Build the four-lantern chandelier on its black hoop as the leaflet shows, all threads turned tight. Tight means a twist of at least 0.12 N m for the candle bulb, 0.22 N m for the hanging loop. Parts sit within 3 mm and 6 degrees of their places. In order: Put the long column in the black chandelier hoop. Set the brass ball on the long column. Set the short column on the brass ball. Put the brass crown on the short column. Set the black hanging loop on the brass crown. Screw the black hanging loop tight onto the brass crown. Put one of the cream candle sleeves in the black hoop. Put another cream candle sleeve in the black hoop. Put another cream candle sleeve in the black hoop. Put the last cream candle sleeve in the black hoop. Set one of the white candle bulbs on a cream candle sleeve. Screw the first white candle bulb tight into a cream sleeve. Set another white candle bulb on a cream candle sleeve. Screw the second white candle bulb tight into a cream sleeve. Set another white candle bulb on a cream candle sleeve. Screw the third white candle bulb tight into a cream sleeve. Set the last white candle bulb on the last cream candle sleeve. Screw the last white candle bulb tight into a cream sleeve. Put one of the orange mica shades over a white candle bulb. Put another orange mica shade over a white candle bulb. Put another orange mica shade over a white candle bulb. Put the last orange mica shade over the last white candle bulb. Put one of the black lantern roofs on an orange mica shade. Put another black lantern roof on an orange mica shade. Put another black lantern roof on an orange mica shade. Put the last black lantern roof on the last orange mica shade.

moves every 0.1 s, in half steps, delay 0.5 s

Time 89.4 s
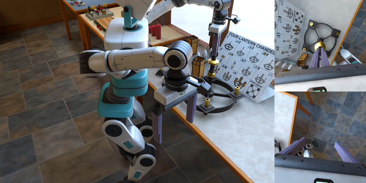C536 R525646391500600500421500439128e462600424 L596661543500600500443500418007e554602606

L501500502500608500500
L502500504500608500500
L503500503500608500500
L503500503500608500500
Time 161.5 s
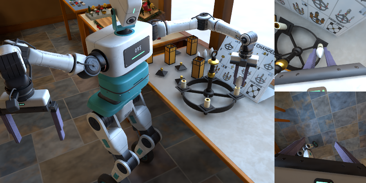C536 R418645386500600500400500496128e386600450 L632702532500600500591500458033e590634595

L499500498500612500500
L499500498500612500500
L500502500500612500500
L500502500500612500500
L500502500500612500500e501498497
L500502500500612500500
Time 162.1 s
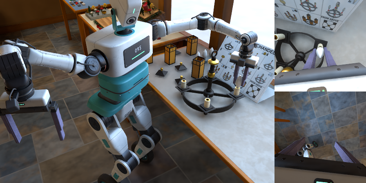C536 R418645386500600500400500496128e386600450 L632702532500600500562500422033e590634595

L500500500502612499500
L500500500500612500500
L500500500500612500500
L500500500500612500500
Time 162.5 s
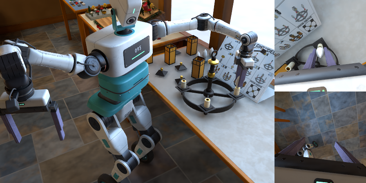C536 R418645386500600500400500496128e386600450 L632702532500600500483500401033e590635595

L500500500500612500500
L500500500500612500500e498494501
L500500500500612500500
L500500500500612500500
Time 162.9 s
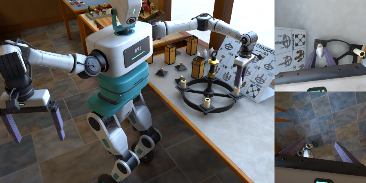C536 R418645386500600500400500496128e386600450 L632702532500600500415500448033e590635595

L500500500500612500500
L500500500499612498500
L502500499500612500500
L502500499500612500500
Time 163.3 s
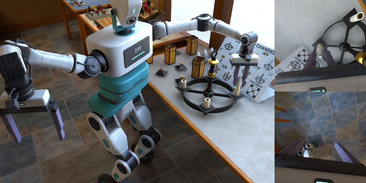C536 R418646386500600500400500496128e386601450 L631702532500600500404500529033e590635594

L502500499500612500500
L502500499500612500500
L502500499500612500500e500496500
L502500499500604500513
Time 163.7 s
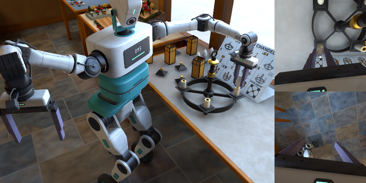C536 R418645386500600500400500496128e386601450 L631702532500600500459500591033e590636594

L502500499500566500500
hold
hold
L500500500500500500500
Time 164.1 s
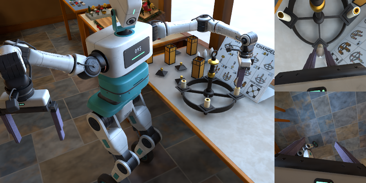C536 R418645386500600500400500496128e386600450 L631702532500600500541500591033e590636594

hold
L500500500500492500500
L500502500500452500500
L500502500500410500500
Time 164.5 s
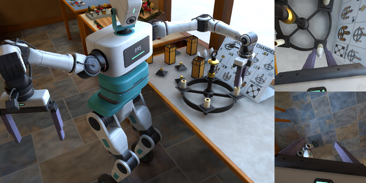C536 R418645386500600500400500496128e386600450 L632702532500600500573500568046e590636594

L500500500499392498500
L498500501499390498500
L498500501498388501500e499492503
L500500500498388501500
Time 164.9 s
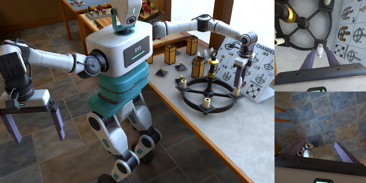C536 R418645386500600500400500496128e386600450 L632703532500600500562500579046e590636594

L502498499500388500500
L500500500500388500500
L500500500500388500500
L500500500500388500500
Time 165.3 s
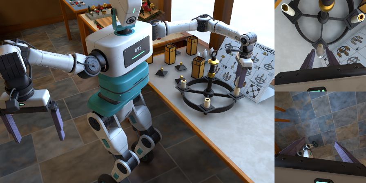C536 R418645386500600500400500496128e386600450 L631703532500600500484500599046e590636595

L500500500500388500500
L500500500500390500500
L500500500499390498500e499492503
L499500498499388498500
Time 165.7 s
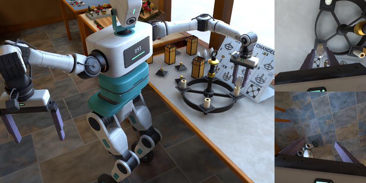C536 R418645386500600500400500496128e386600450 L632703532500600500415500553046e590636595

L500500500498388501500
L500500500498388501500
L501500502500388500500
L500500500500388500500
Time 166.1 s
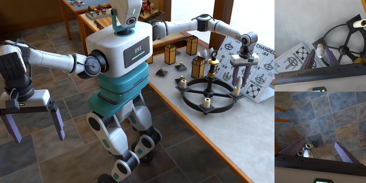C536 R418645386500600500400500496128e386600450 L632703532500600501404500473046e590635594

L500500500500388500500
L500500500500388500500e501494497
L500500500500388500500
L500500500500390500460
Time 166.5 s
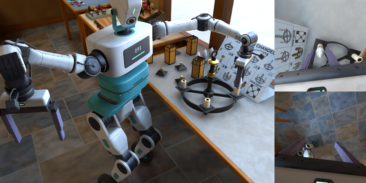C536 R418645386500600500400500496128e386600450 L632703532500600500457500410046e590635595

L500500500500390500460
L500500500500396500460
L500500500500434500460
L499500498500476500490
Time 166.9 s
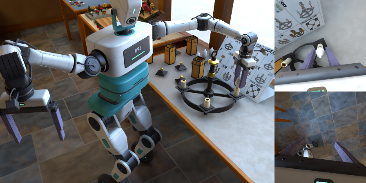C536 R418645386500600500400500496128e386600450 L632703532500600500539500408046e590634595

L499500498500496500490
L499500498500502500490
hold
hold
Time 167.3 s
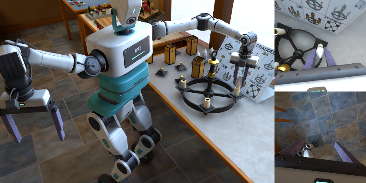C536 R418645386500600500400500496128e386600450 L632703532500600500589500455033e590634595

hold
hold
hold
hold
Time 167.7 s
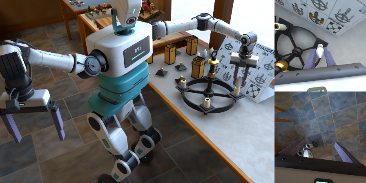C536 R418645386500600500400500496128e386600450 L632703532500600500590500456033e590634595

L499500498500546500500e499492498
L499500498500592500500
L499500498500608500500
L499500498500610500500
L499500498500610500500
L500500500500610500500
L500500500500610500500
L500500500500610500500
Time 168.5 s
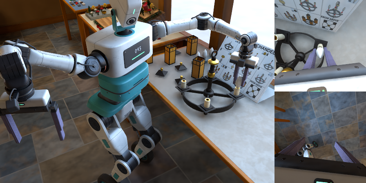C536 R418645386500600500400500496128e386601450 L632703532500600500563500422033e589634595

L500500500500610500500
L500500500500610500500e501494497
L500500500500608500500
L500500500502608499500
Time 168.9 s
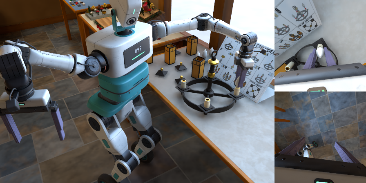C536 R418645386500600500400500496128e386601450 L632703532500600500485500401033e590635595

L500500500502610499500
L500500500500610500500
L500500500500610500500
L500500500500610500500
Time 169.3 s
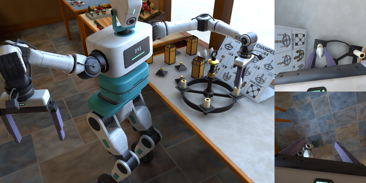C536 R418645386500600500400500496128e386600450 L632703532500600500417500445033e590635595

L500500500500608500500
L500500500500608500500
L500500500500610500500e501496497
L502500499500610500500
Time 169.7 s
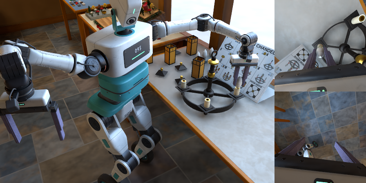C536 R418645386500600500400500496128e386600450 L631703532500600500403500524033e590636595

L502500499500610500500
L502500499500602500500
L502500499500564500500
L500500500500524500500
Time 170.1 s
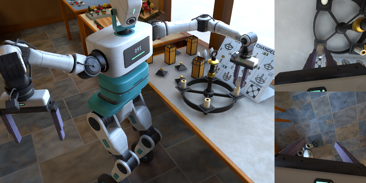C536 R418645386500600500400500496128e386600450 L631703532500600500451500587033e590636595

hold
hold
L498500501500506500513
hold
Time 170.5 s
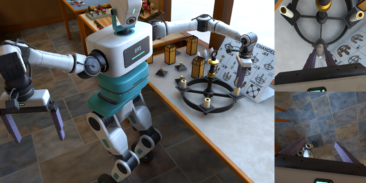C536 R418645386500600500400500496128e386600450 L632703532500600500524500597033e590637594

hold
L500500500
L502490499
L500472500
L500458500500498500500
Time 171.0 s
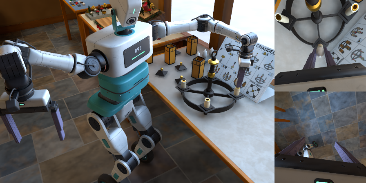C536 R418645386500600500400500496128e386600450 L632703532500600500527500596033e590637595

L498458501500496500500
L500464500501482502500
L502472499502460504500
L505476502500436504500
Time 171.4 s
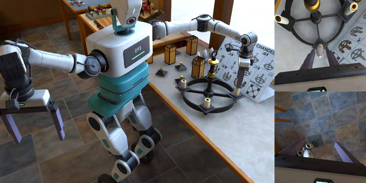C536 R418645386500600500400500496128e386600450 L632701532500600500529500596046e590636595

L509478505500418504500
L509480509498408505500e497486503
L506482513498406505500
L505484520496406506500
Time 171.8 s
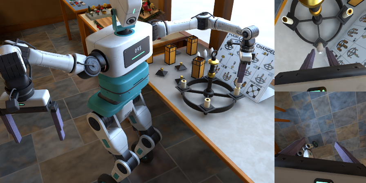C536 R418645386500600500400500496128e386600450 L632693532499600500519500598046e590633593

L502488523493408508500
L498490525488412508500
L495490528485414507500
L494490531483418506500
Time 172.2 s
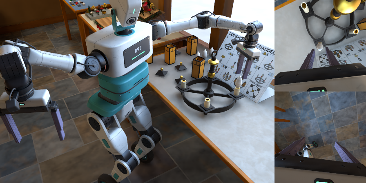C536 R418646386500600500400500496128e386600450 L633688534496600498458500591046e589630594

L493490534478422505500
L495492533475428503500
L497492532473434499500
L497492528474446496500
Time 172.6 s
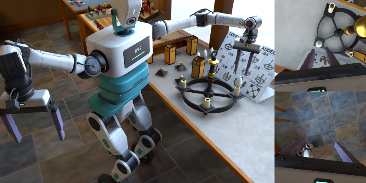C536 R418645386500600500400500496128e386600450 L633686539495599488410501543046e587631605

L498492521479460497500
L500496513488476497500
hold
L500500500
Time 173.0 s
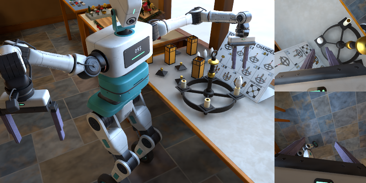C536 R418645386500600500400500496128e386600450 L632684546505595471401501487046e580635624

hold
hold
B500500504
B501500514
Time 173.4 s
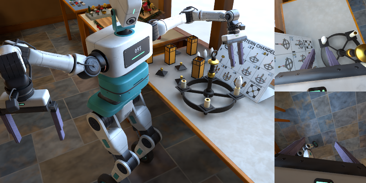C536 R418645386500600500400500496128e386600450 L632682550516591461408500462046e574637633

B503500528
R504500500 L501502502 B505500542
L500502504 B507500553
B508501562
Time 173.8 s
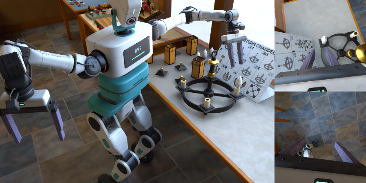C536 R418645386500600500400500496128e386600450 L632682550516591461408500462046e574637633

R502500499 B508501569
B508501572
B508500572
B508500569
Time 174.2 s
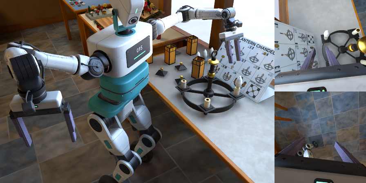C536 R436645381500600500401500486128e400600440 L632682566520591463412500453046e564637644

L500500500500498500500 B507500563
B506501553
L500500500500500500500 B505500541
R497500499 B503500528
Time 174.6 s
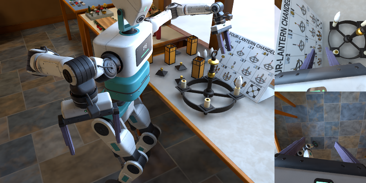C536 R474645376500600500406500466128e427600426 L626682598527591468423500436046e543638661

L501498497 B502500514
R495500498 L500498496
hold
hold
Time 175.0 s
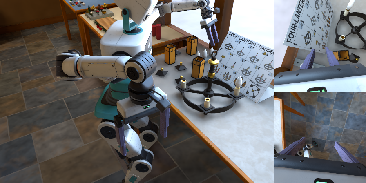C536 R506645379500600500414500449128e450600420 L617682625533591474437500422046e525638670

hold
hold
L509514520503492507503
L518532545508480514500
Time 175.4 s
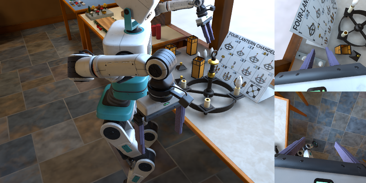C536 R513645380500600500416500446128e453600419 L614682629534591475440500420046e523637671

L529554574513468525500
L536566594518460534500
L535566592516456535500
L533558582513454529500
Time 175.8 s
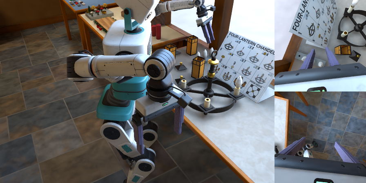C536 R512645380500600500416500446128e452600419 L614682630533591475440500420046e524637671

L528550571509456524500
L520540554506464519500
L514526535506476513500
L506510517502488505500
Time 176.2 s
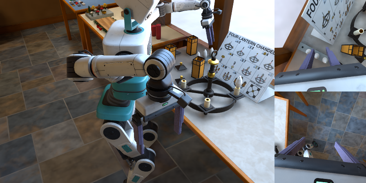C536 R513645380500600500416500446128e452600419 L621694646518598491462498407049e538637663

hold
L500500500502500499500
L502500499
L502510499
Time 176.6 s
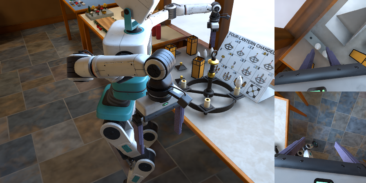C536 R513645380500600500416500446128e452600419 L626704660501600499491499400049e552639651

L502532499
L502552499
L502560499
L500556500
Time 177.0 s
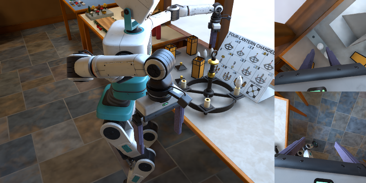C536 R513645380500600500416500446128e452600419 L627705661500600500494500400049e552639651

L500548500
L500534500502500499460
L500518500502500499460
L501504502500500500460
